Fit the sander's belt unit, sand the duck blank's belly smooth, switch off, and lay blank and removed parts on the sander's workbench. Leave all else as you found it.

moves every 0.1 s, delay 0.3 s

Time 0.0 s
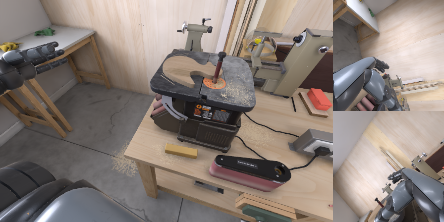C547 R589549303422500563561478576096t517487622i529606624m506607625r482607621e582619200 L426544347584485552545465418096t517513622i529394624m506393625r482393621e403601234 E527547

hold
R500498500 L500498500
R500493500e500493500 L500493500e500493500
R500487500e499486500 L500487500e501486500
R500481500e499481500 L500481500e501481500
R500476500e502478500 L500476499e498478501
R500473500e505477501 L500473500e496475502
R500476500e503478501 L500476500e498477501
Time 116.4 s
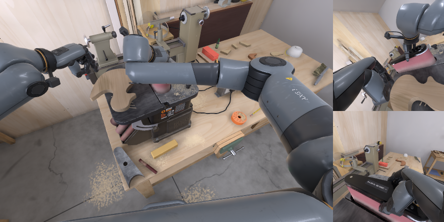C555 R486601386473585545585499552057t517511624i527584625m506586624r484588621e560563317 L436586357520591537456542421000t523456581i524452624m506456575r487460567e374567242 E493554

R500500499t500499500i500502500m500502500r500503500
R500500499499500500500t500495500i500505500m500506500r499506500
Rt500489499i501511500m500510500r499510500
Rt500487499i501512500m500513500r499510500
Rt500491500i501508500m500508500r499508500
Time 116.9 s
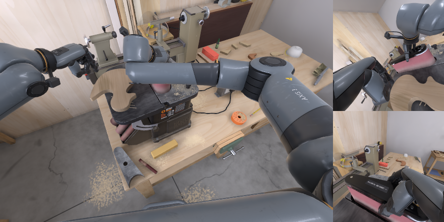C555 R486601386473585545585499552063t517508624i527587625m506589625r483591621e561563317 L436586357520591537456542421000t523456581i524452624m506456575r487460567e374568242 E493554

Rt500496500i500501499m500502499r500503500
R501500500i500498500m500497500r500499500
Rt500501500i500498500m500496500r500497500
Rr500496500
Rr500496500
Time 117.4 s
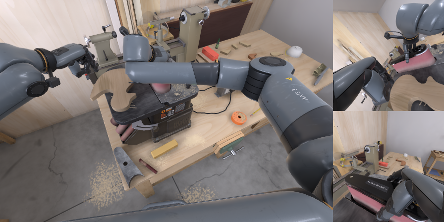C555 R486601386473585544585500552087t517495623i528598625m506600624r482602621e560563317 L436586357520591537456542421000t523456581i524452624m506456575r487460567e374568242 E493554

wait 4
R500500499
R499498499
R500490500
R500479500500499500500t500504500i500498500m500497500r500498500
R504469499500498500500t500509500i499492500m500492500r501492500
R508464498500495498500t500513500i499489500m500488500r501489500e512481502
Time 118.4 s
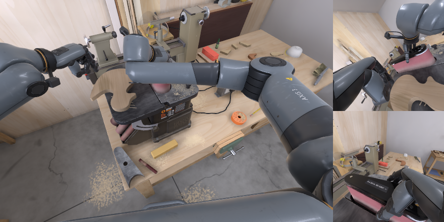C555 R486601386473585544585500552084t517496623i528597625m506597625r483597621e561563317 L436586357520591537456542421000t523456581i524452624m506456575r487460567e374567242 E493554

R512472498500482493500t500512500i499489500m500488500r501489500
R515484498500469488500t500512500i499489500m500488500r501489500
R519492497499463485500t500510500i499490500m500494500r501489500
R522495497499462485500t500509500i500496500r501494500e545484486
R522496497499461486500t500499500i500499500m500498500r500499500e545482482
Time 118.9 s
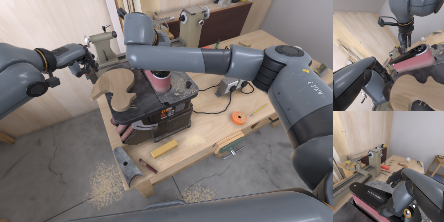C554 R489587386472587541578496563062t517508624i527586625m506586625r484587621e567556318 L436586357520591537456542421000t523456581i524452624m506456575r487460567e375567242 E493554

R520496496500461486500t500498500i500498500m500499500r500499500e540483481
R519497495500462485500t501513498i499489499m500494499e533484481
R519498495499462485500t500501500i500497500m500498500e527482482
R518500495499461485500t500510499i500494499m500495499
R518501495499461486500t499494501i500504500m500501500
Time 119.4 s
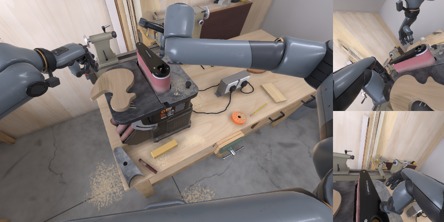C555 R499584383476595520515483597047t517516624i526578625m506579625r485578621e590548309 L436586357520591537456542421000t523456581i524452624m506456575r487460567e374567242 E493554

R520504493499464489500
R522508490499467492500
R523513487498469494500
R523518485498470496500
R522522484497470497500
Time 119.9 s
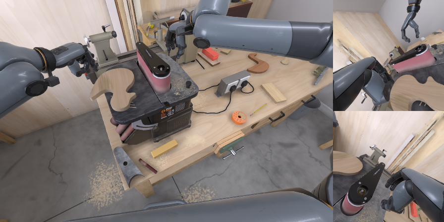C555 R510584379493599507444490583039t517520624i526574625m506576624r485577621e600539301 L436586357520591537456542421000t523456581i524452624m506456575r487460567e374567242 E493554

R521523484497471497500
R516520486498476497500e502505499
R512516489498482498500
R507509493498490499500
R502503497
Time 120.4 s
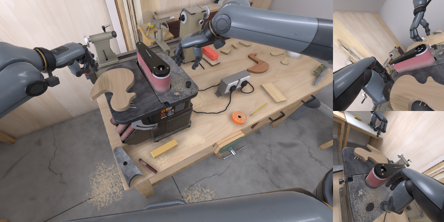C554 R522594371498600502408498540042t516517624i526575625m506576624r485577621e605540297 L436586357520591537456542421000t523456581i524452624m506456575r487460567e374567242 E493554

hold
hold
hold
hold
R500501501
R501502501
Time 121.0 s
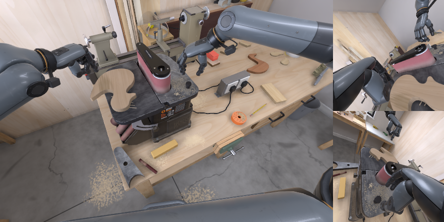C555 R525599368500600500403500524042t516517624i526575625m506576624r485577621e606542297 L436586357520591537456542421000t523456581i524452624m506456575r487460567e374568242 E493554

R501502501
hold
hold
R500502500
R500513499
R500525499500500499500
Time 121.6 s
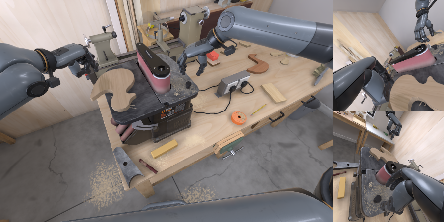C555 R526600368500600500403500524042t516517624i526575625m506576624r485577621e606542297 L436586357520591537456542421000t523456581i524452624m506456575r487460567e374568242 E493554

R500527500
R500522501
R500519500
R500516499
R500509499
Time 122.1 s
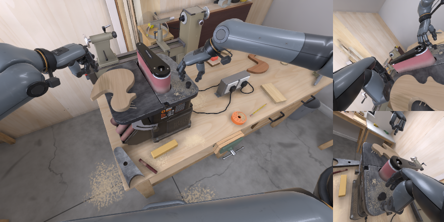C555 R526609368501600500403501524042t516517624i526575625m506576624r485577621e605546298 L436586357520591537456542421000t523456581i524452624m506456575r487460567e374568242 E493554

R500502500
hold
Rt500504500i500497500m500498500r500497500
R500500500t500507500i500495500m500496500r500495500
Rm500496500r500495500
Rt500506500i500495500m500496500r500494500
Rt500505500i500495500m500496500r500494500
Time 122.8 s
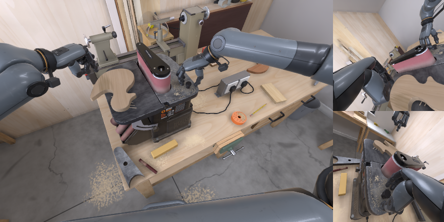C555 R526615368501600500403501524041t516518624i526575625m506576624r485576621e605549298 L436586357520591537456542421000t523456581i524452624m506456575r487460567e374568242 E493554

Rt500505500i500495500m500496500r501494500
Rt500504500i500495500m500496500r501494500
Rt500505500i500495500m500496500r501494500
Rt501500500i500499500m500496501r501494500
Ri500501500m500496501r501494500
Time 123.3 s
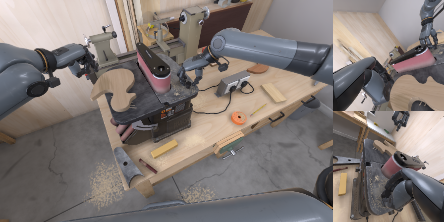C555 R526615368501600500403501524025t516527624i525567625m506570624r486567621e605549298 L436586357520591537456542421000t523456581i524452624m506456575r487460567e374568242 E493554

Rm500495500r501494500
Rm500494500r501494500
Rt500509498i500495499m500497499r500500499
Rt501523492i499487496m500495497
Rt503535485i498481493m500492495r500503500
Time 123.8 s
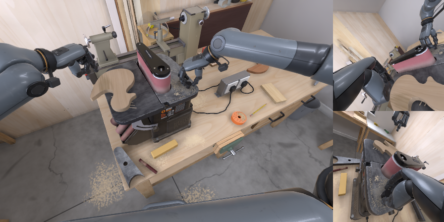C554 R526615368501600500403501524021t517528624i525566625m506564625r486558621e605549298 L436586357520591537456542421000t523456581i524452624m506456575r487460567e374568242 E493554

Rt504533486m500490495
Rt504527490i499484495
Rt505525490
Rt506526490
Ri499484494
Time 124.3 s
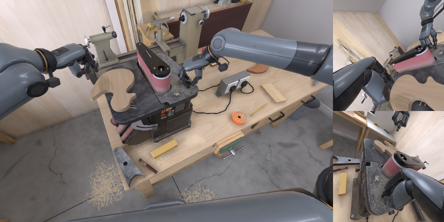C555 R526615368501600500403501524016t515532623i525565624m506565625r486558621e605549298 L436586357520591537456542421000t523456581i524452624m506456575r487460567e374568242 E493554

hold
hold
hold
hold
hold
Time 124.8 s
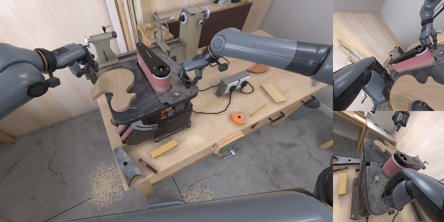C555 R526615368501600500403501524016t516532623i525565625m506565625r486559621e605549298 L436586357520591537456542421000t523456581i524452624m506456575r487460567e374568242 E493554

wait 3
R500488500
R500475500e501488499
R497462499500497500500e499484501
R494456499500491500500e495486504
R488455500500477500500t506528489i499482494e484493514
R481458500500465500500t507531487i498480493m500487495e470498526
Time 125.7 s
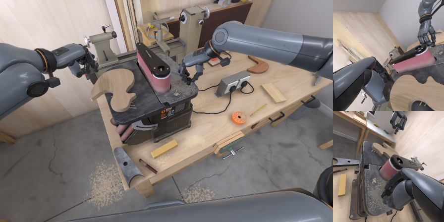C555 R526608368501600500403501523016t516532623i525565624m506565625r486559621e605546297 L436587357520591537456542421000t523456581i524452624m506456575r487460567e374568242 E493554

R475465501499459500500t507535483i498478491m500486494e457500533
R469474502499457500500t507536483i498477491e446499534
R462485503499457500500i498477490e433501534
R457495504500458499500e423500528
R458504504500461499500e418499520
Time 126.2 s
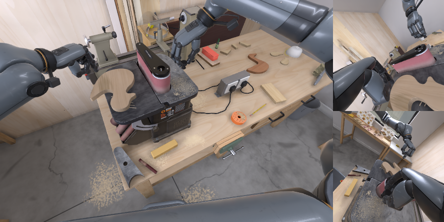C555 R516586369500600500405500470016t517532623i525565625m506564625r486559621e593543307 L436586357519591537456542421000t523456581i524452624m506456575r487460567e374568242 E493554

R464509503500466499500e422498509
R479512501500479500500
R494512500500490500500
R503507500501497499500 L503498500
R504503499t506530487i498480493m500488495 L504499500
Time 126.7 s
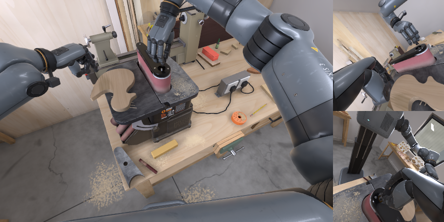C555 R497585371500600500446500416016t517532623i525565624m506564625r486559621e555542319 L436586357520591537456542420000t523456581i524452624m506456575r487460567e375567242 E493554

Rt505525490i499483494m500489496
hold
R498500500500500500500
R498500500 L498500499
R499501500
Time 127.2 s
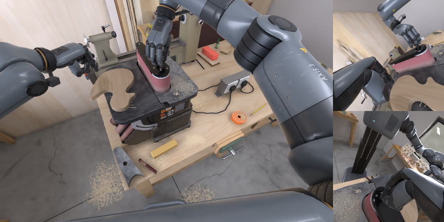C555 R496588371501600501450501413016t517532623i525565625m506564625r486559621e549543319 L436586357519591537456542421000t523456581i524452624m506456575r487460567e374567242 E493554

R499502500
R499503501
R499504501
R499505500
R500506500
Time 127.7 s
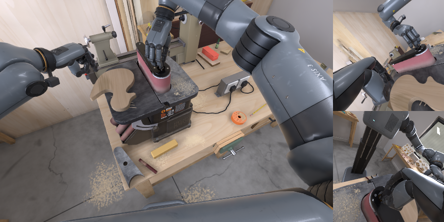C554 R496588371501600501450501413016t518532623i525565625m506564625r486559621e549543319 L436586357519591537456542421000t523456581i524452624m506456575r487460567e374567242 E493554

R501504500
R500502500
hold
hold
hold
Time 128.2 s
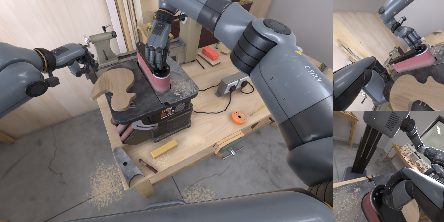C555 R496591371501600501450501413016t518532623i525565625m506564625r486559621e549544319 L436586357520591537456542421000t523456581i524452624m506456575r487460567e374567242 E493554

R499499500500512500500t503528489i499482494 L500500500
R499499500500526500500t503532486i498480492m500489495
R500500500500539501500t503535484i498478491m500488495e555504497
R499500500500549501500t504537482i498477490m500488494
R499500500500554501500e562496486
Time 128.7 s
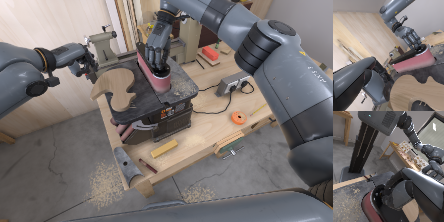C554 R496591371501600500440501420016t519531623i525565625m506563625r486559621e551545319 L436586357520591537456542421000t523456581i524452624m506456575r487460567e374567242 E493554

R499500500500554501500
R499500500500550501500
R498500501500546501500e530481484
R498500501500544501500
R498500501500542501500
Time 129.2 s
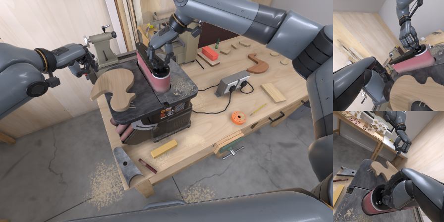C554 R496592371501600500400501499016t517531623i525564624m506563624r486559621e581544314 L436586357520591537456542421000t523456581i524452624m506456575r487460567e374567243 E493554

R498500500500542500500e506496496
R498500500500544500500
R498501501500546500500
R498501501500549500500
R498501501500552500500e471501515
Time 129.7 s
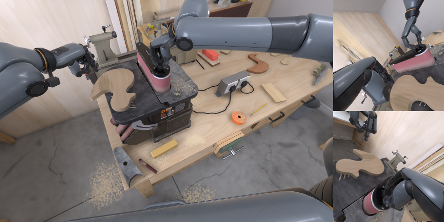C554 R496592370500600500430500572016t515531623i525563624m506564624r486559621e591537308 L436586357519591537456542421000t523456581i524452624m506456575r487460567e374567242 E493554

R498501501499554500500
R498500501499554499500e456500517
R498500501499554499500t509536482i498479491m500486494 L500500501
R498501501499554499500e449500512
R498501500499547499500e452489507
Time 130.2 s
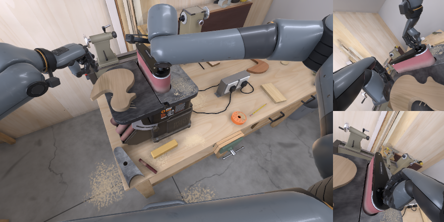C554 R495592370498600500517500599016t514532623i525563624m506564624r486559621e580538314 L436586357519591537456542421000t523456581i524452624m506456575r487460567e374567242 E493554

R497500500499537498500e460479501 L499500500
R498500500499523499500t510536483e473482499
R498500499
hold
hold
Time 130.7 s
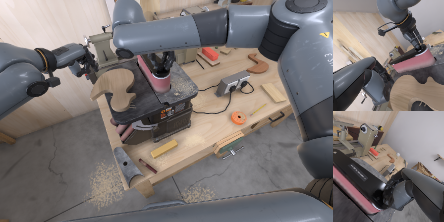C554 R495592371499600501584500554015t515532623i525564624m506565624r486559621e557534318 L436586357519591537456542421000t523456581i524452624m506456575r487460567e374567242 E493554

R498500501t508532486i498480492m500487495
R498500501499501499500t503516495i499491497m500494498e496496499
Rt499500500i500501500m500501500e496495499
R498500501499500500500t500499500i500501500r500501500
R499500501t501499500i500501500m500501500r500502500
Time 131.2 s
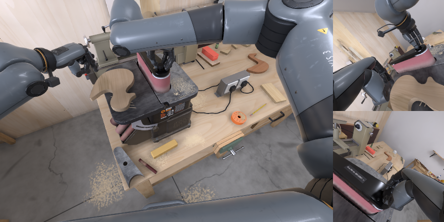C554 R495592371499600501586500551016t516532623i525564624m506565624r486559621e554532318 L436586357519591537456542421000t523456581i524452624m506456575r487460567e374567242 E493554

R499500501499498500500t501498500i500501500m500501500r500503500
R499500500499488500500t501496500i500504500m500503500r500505500e507492498
R500500499499475500500t501490500i501508500m500508499r499513500
R502500498500461500500t501492500i501506500m500508499r499510500
R503500499500452500500i500503500m500505499r499508500
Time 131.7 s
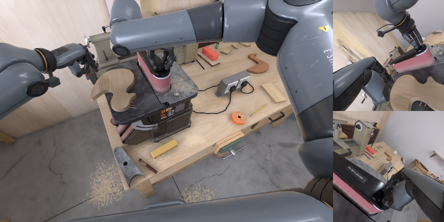C555 R494592371499600501585500553021t516529623i525566624m506568625r486561621e554530318 L436586357520591537456542421000t523456581i524452624m506456575r487460567e374567242 E493554

R503500499500448500500m500499500 L503500500
R503500500500446501500
R501500500500446501500e544502484
R501500500500447501500 L499500500
R500500500500450501500m500499500
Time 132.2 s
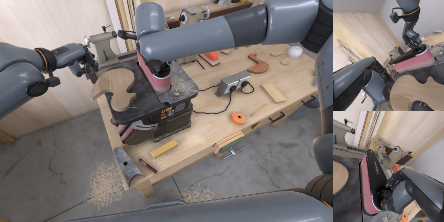C554 R495592371500600500520500598036t517521623i526573624m506575624r485572621e572528315 L436586358520591537456542421000t523456581i524452624m506456575r487460567e374567242 E493554

R500499500500453501500e516499491
R501499501500457501500 L499500500
R501499502500460501500
R500500502500461501500 L499500500
R499500501500459501500e493533511
